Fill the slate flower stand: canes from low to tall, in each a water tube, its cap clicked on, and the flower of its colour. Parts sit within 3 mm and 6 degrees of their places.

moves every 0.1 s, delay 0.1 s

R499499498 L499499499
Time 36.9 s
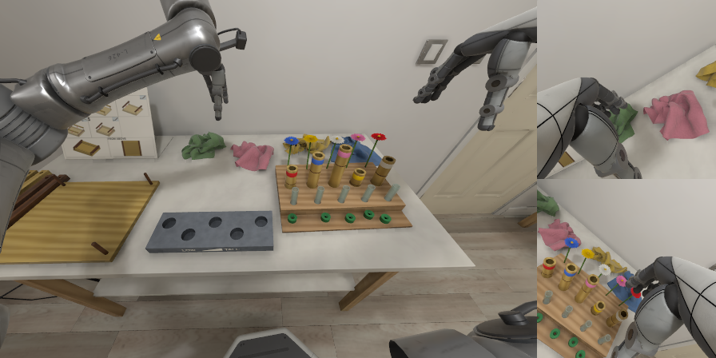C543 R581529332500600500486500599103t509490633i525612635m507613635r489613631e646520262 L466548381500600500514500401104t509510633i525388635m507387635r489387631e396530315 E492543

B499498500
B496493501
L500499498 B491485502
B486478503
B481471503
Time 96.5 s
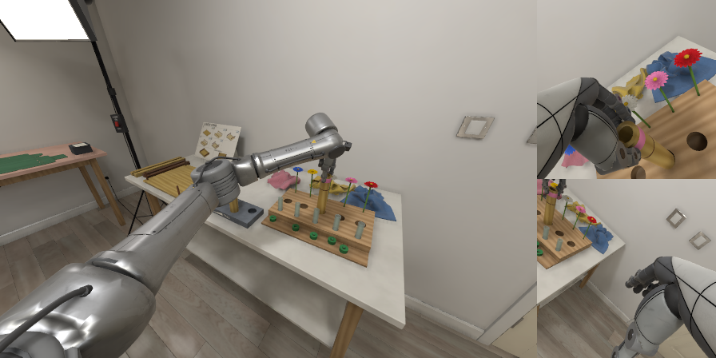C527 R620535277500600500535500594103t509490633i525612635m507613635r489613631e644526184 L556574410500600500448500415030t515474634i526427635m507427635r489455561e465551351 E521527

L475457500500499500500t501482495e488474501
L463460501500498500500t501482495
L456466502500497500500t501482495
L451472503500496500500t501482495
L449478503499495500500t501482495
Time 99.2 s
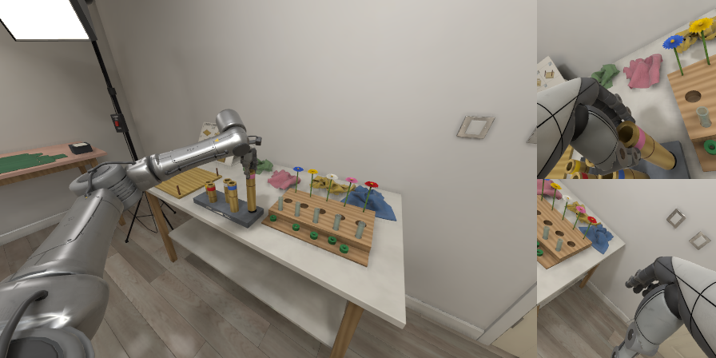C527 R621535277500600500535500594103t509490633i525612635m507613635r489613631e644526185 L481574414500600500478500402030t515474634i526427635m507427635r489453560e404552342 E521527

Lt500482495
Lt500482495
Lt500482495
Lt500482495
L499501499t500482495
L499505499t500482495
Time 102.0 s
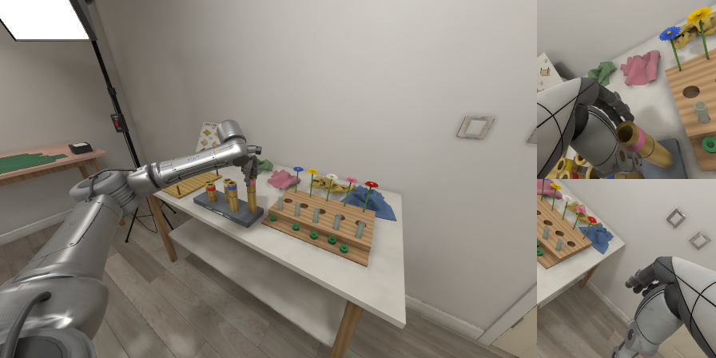C527 R621535277500600500535500594103t509490633i525612635m507613635r489613631e644526185 L481581414501600501478501402043t514479634i526420636m507420636r489457569e403555341 E521527

L501476499i500501500m500501500
L508479499t500494499i500504499m500504499r500500499
L518489500t500500501i500501500m500501500r500500501
L528504501500501500500t500498500i500501500m500501500r500500501
L536518501500504501500t500502501i500499501
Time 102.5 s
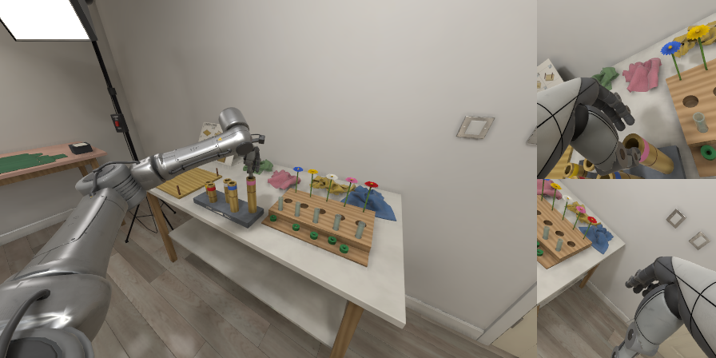C527 R621535277500600500535500594103t509490633i525612635m507613635r489613631e644526185 L485572414501600500478501402033t515473633i526425635m507424635r489457571e407552344 E521527

L541528500500506501500
L541533500500507500500e529517510
L537536498500507500500e523518506
L532536496501507500500
L524531495501505500500
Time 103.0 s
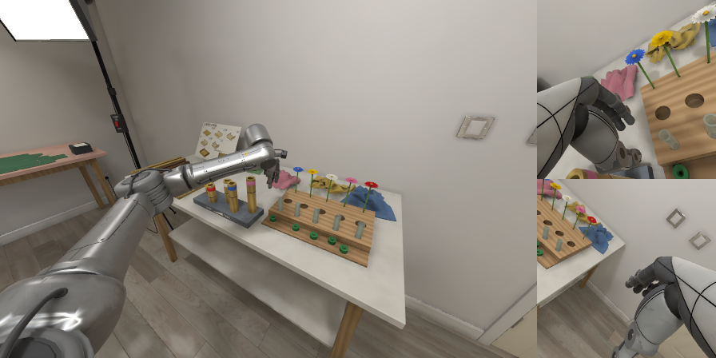C527 R620535277500600500535500594103t509490633i525612635m507613635r489613631e644526185 L505587415500600499468499405035t514475634i526424636m507424635r489457572e421559349 E521527

L514522496
L505511497
L500505498
hold
hold
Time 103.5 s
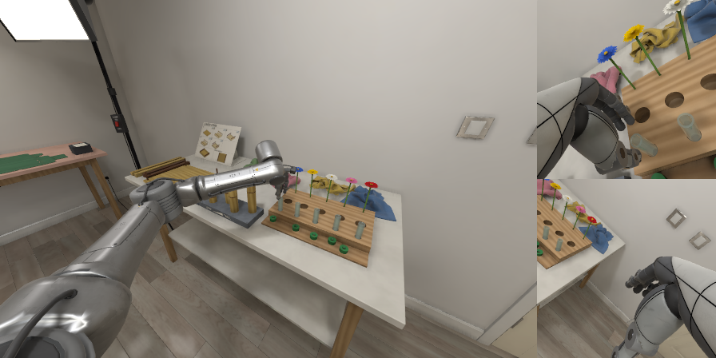C527 R620535277500600500535500594103t509490633i525612635m507613635r489613631e644526185 L512597413499600500464500407035t514475634i526424636m507424635r489457572e425565349 E521527

hold
L499503499t501495500i500505500m500503500
L499507499t501494500i500506500m500505500
L499514499t501494500i500506500
L499519499t501495500i500506500m500505500
L499518499t501496500i500506500m500505500
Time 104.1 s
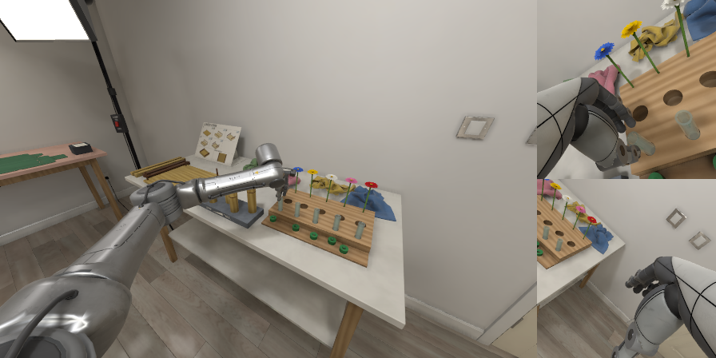C527 R620535277500600500535500594103t509490633i525612635m507613635r489613631e644526185 L512601413500600500464500407025t515470634i526429636m507428635r489457572e425567349 E521527

L499512499t501496500i500507500m500505500
L499505500t501496500i500507499m500505500
Lt500499500i500502499m501500500
L499500499t501492498i499504499m500502499r500500499
Lt502484494i498507497m499505497r500500497
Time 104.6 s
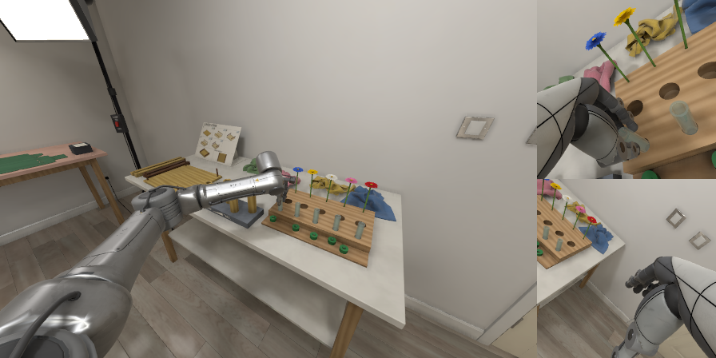C527 R620535277500600500535500594103t509490633i525612635m507613635r489613631e644526185 L512606413500600500464500407016t516467635i526436636m507433635r489457572e425571349 E521527

Lt502479492i498510496m499509496
Lt502481493r500500497
Lt501482494i498511496m500509496r500500497
Lt501482494r500500497
Lt501482494r500500497
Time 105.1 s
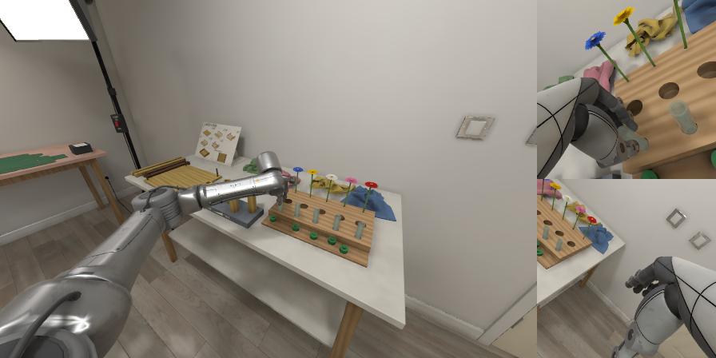C527 R620535277500600500535500594103t509490633i525612635m507613635r489613631e644526185 L512606413500600500464500407012t516464634i526437635m506433635r489456568e425571348 E521527

Lt501482494i498510497m500509497r500500497
Lt501482494r500499497
Lt501482494r500499497
L499498499t501482494
L499493499t501482494r500499498
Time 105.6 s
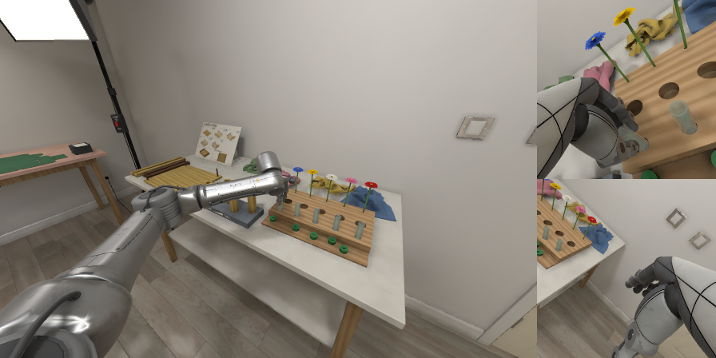C527 R620535277500600500535500594103t509490633i525612635m507613635r489613631e644526185 L512606413500600500464500407012t516464634i527437636m507433635r489455562e425571348 E521527

L499484499t501482494
L498471499t501482494r500499499
L497460499t501482494r499499499e503477504
L493451499499498500500t501482494e501472503
L487446499499496500500t501482494e499469502
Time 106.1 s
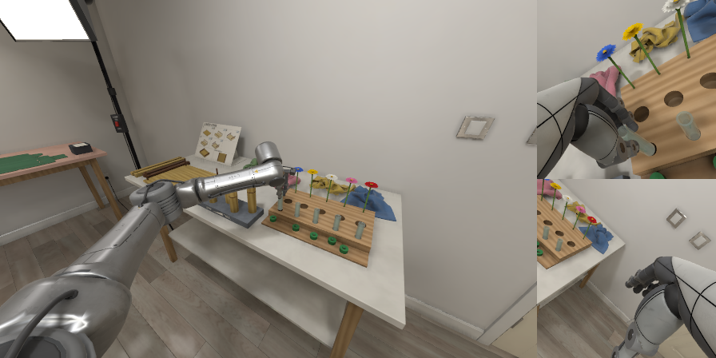C527 R620535277500600500535500594103t509490633i525612635m507613635r489613631e644526185 L512596413500600500464500407012t516464634i527437636m507433635r489454560e425565349 E521527

L481446500500496500500t501482494
L475448503500496500500t501482494
L469451507500495500500t501482494
L464454511500495500500t501482494
L461459513500495500500t501482494
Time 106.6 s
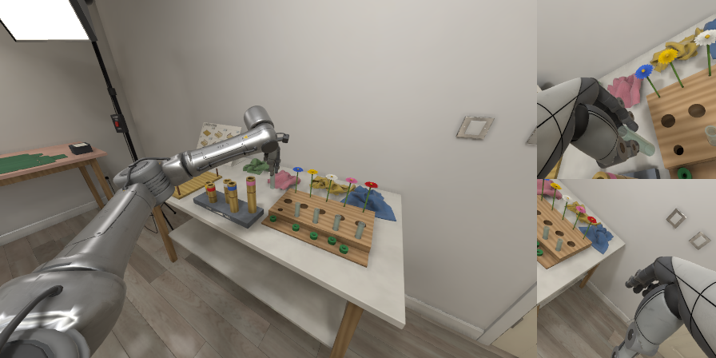C527 R620535277500600500535500594103t509490633i525612635m507613635r489613631e644526185 L502569415500600500471500404012t516464634i527437636m507433635r488454560e421550349 E521527

L458463516500495500500t501482494
L456468519500495500500t501482494m499510496
L454472521500495500500t501482494
L452476522500495501500t501482494e493485495
L451480523500495501500t501482494e494486495
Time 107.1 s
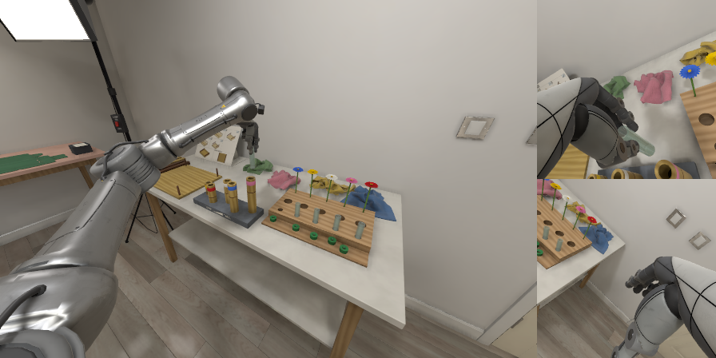C527 R621535277500600500535500594103t509490633i525612635m507613635r489613631e644526185 L480551424501600499480500402012t516464634i527438635m506434635r488454560e415541346 E521527

L450485524501494500500t501482494e494489496
L449490525501494500500t501482494
L449496526501495500500t501482494
L450502526501495501500t501482494
L450509526501495501500t501482494
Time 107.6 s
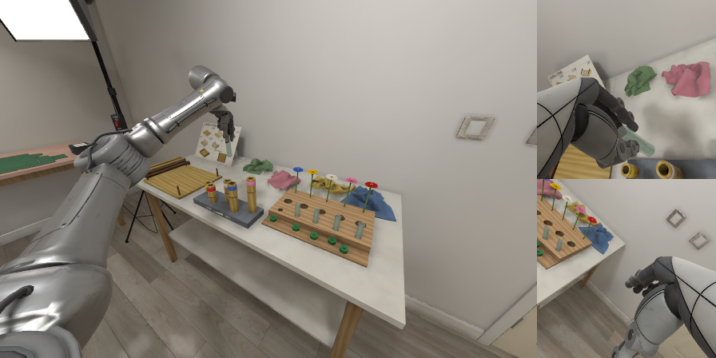C527 R621535277500600500535500594103t509490633i525612635m507613635r489613631e644526185 L455544437501600499489499401012t516464634i526438635m506434635r488454560e412535344 E521527

L452516525501495501500t501482494
L455525522501495501500t501482494
L460534518501495501500t501482494
L466543513501495501500t501482494i497510496
L474548509501495500500t501482494e487522497
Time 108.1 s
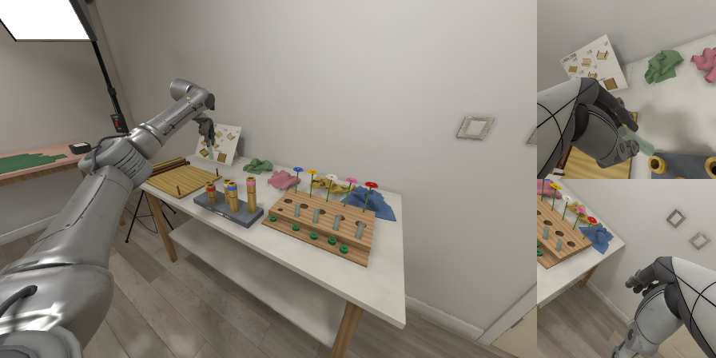C527 R621535277500600500535500594103t509490633i525612635m507613635r489613631e644526185 L431554449500600499498499400012t516464634i526438635m506434635r488454560e413538345 E521527

L483550504501496500500t501482494
L491547500t501482494
L496536499t500482494
L499522499t500482494
L500509498t500482494
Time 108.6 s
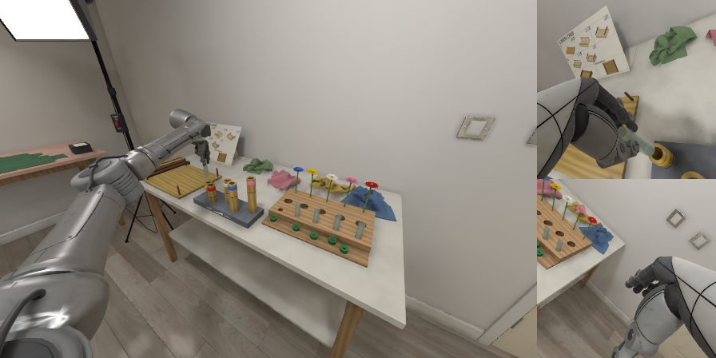C527 R621535277500600500535500594103t509490633i525612635m507613635r489613631e644526184 L423578452500600499503499400012t516464634i526438635m506434635r488454560e405549342 E521527

L501502498t500482494
Lt500482494
Lt500482494
Lt500482494i498509497
Lt500482494
L500501499501499501500t500482494
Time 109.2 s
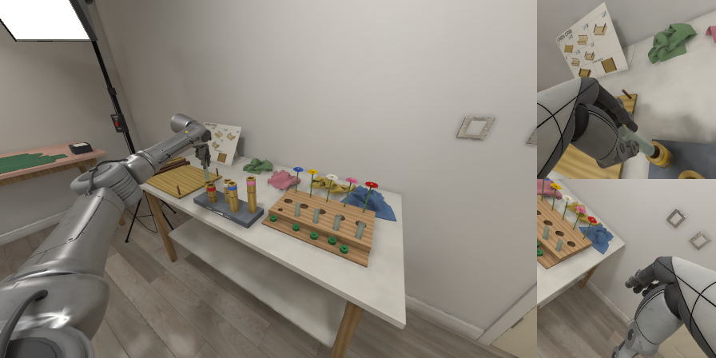C527 R621535277500600500535500594103t509490633i525612635m507613635r489613631e644526185 L423581452500600500503500400012t516464634i526438635m506434635r488454560e405551342 E521527

L501505498t500482494i498510496
L502509498501500501500t499482494
L501511498t499482494
L500513498t499482494
L500513499t499482494
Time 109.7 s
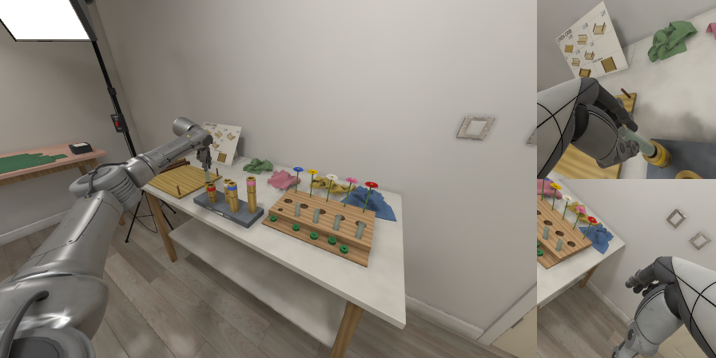C527 R621535277500600500535500594103t509490633i525612635m507613635r489613631e644526185 L423585452498600501504501400012t516464634i526438635m506434635r488454560e403554341 E521527

L500516499t499482494
L500520499t499482494
L500522499t499482494
L500521499501500500500t499482494
L500517498t499482494
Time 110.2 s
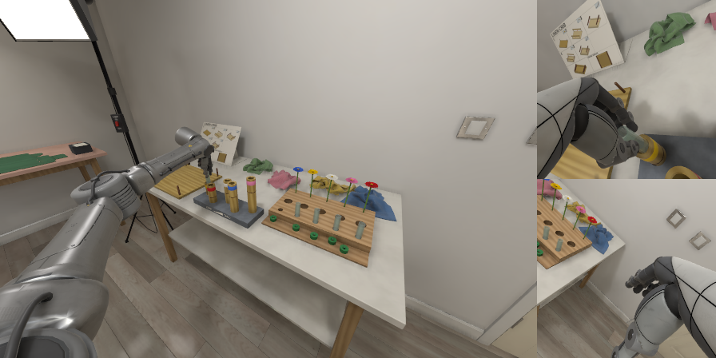C527 R621535277500600500535500594103t509490633i525612635m507613635r489613631e644526185 L423594452499600501504501400012t516464634i526438635m506434635r488454560e402558341 E521527

L499512498t499482494
L500506498t499482494i498509497
L500502499t498482494
Lt498482494
Lt498482494m501510495
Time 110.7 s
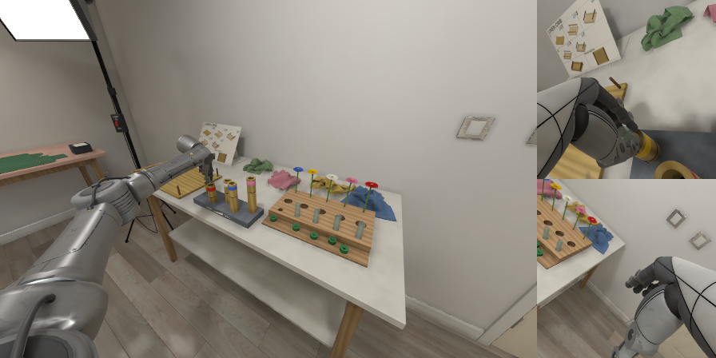C527 R621535277500600500535500594103t509490633i525612635m507613635r489613631e644526185 L423600452499600502504502400012t516464634i526438635m506434635r488454560e401561340 E521527

Lt498482494
Lt499491497i499505498m500505498
L500498499t500499500i499500500m499500500
Lt500501500i500499500
Li500499500m499499500
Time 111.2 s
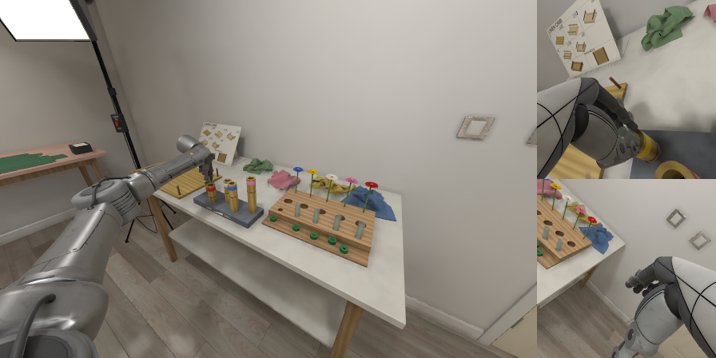C527 R621535277500600500535500594103t509490633i525612635m507613635r489613631e644526185 L423600452499600502504502400015t516466634i526437636m506433635r488454560e401561340 E521527

Li500499500m500499500
Lt500500499i500499500m500499500
Lt499504500i500495500m500495500r500500501
Lt499507500i500490499m500492500r500502505
Lm501494500r501503507
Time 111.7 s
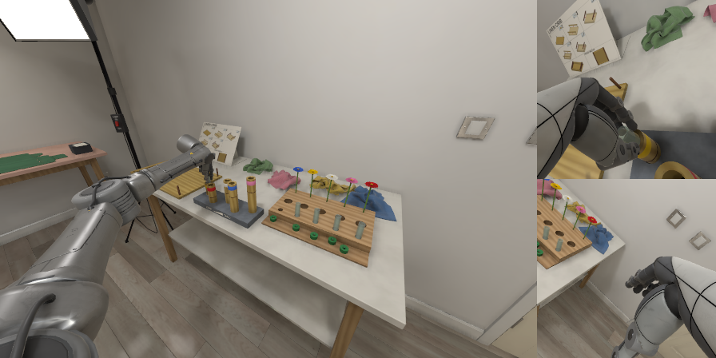C527 R621535277500600500535500594103t509490633i525612635m507613635r489613631e644526185 L423600452499600502504502400019t516467634i526434636m506431635r488454560e401561340 E521527

Lt500502500i500496500m501499500r501502507
L499496499t500501500i500498500m501500500r501501506
L499489498t500503500i500497500m500498500r500500504
L501480498
L504472498
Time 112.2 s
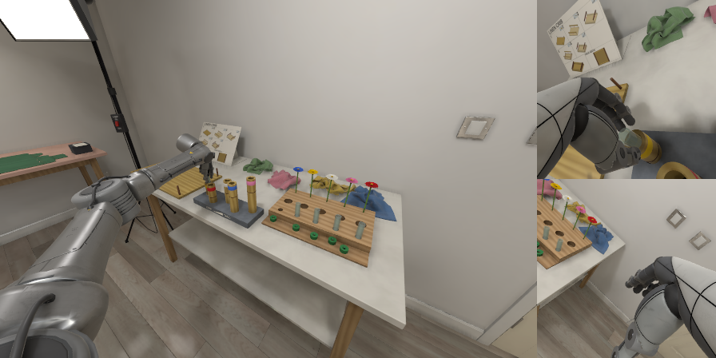C527 R621535277500600500535500594103t509490633i525612635m507613635r489613631e644526184 L423597452499600502504502400034t515474634i526424635m507424635r489457570e401559340 E521527

L513468497
L525469494499501500500e511485506
L538472492499504500500e511486506
L545477489500506500500
L549481486500507500500
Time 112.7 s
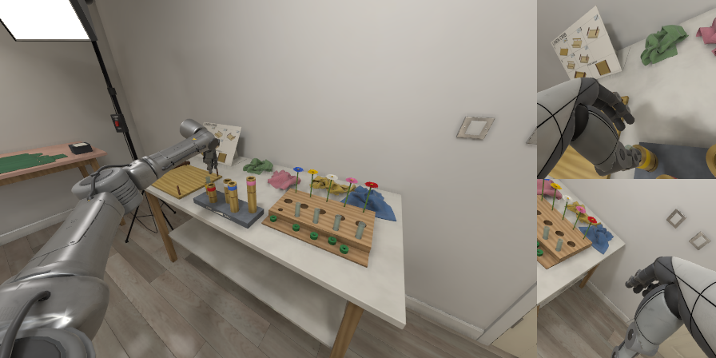C527 R621535277500600500535500594103t509490633i525612635m507613635r489613631e644526185 L435583450499600501500501400036t514475634i526423635m507423635r489457571e405553342 E521527

L550485484499507500500
L551487483499508500500
L552490482499508500500
L551492480500508499500
L550493478500509499500e515500506
